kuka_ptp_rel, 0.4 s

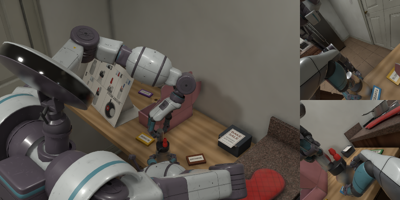R joints 80 15 -124 108 -12 -100 -162, 585 104 69, 73 56 -38, 61 -79 0, 59, tips 21 16 153, 30 96 155, 6 96 155. L joints 110 29 -115 92 121 -96 -139, 592 126 215, 0 0 -100, 96 -27 0, 23, tips 22 -37 153, 34 -80 155, 9 -80 155. Torso joints 542. Base. Camera -280 -701 1299, 56 57 -60, 69 -72 -3

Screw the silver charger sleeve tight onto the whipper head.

R: PTP_REL {A1 0.03, A2 0.18, A3 -0.05, A4 0.13, A5 -0.09, A6 0.07, A7 0.12}
R: GRIP(44.7)
L: PTP_REL {A1 -0.03, A2 -0.21, A3 0.05, A4 -0.09, A5 0.04, A6 -0.05, A7 0.17}
L: GRIP(8.4)
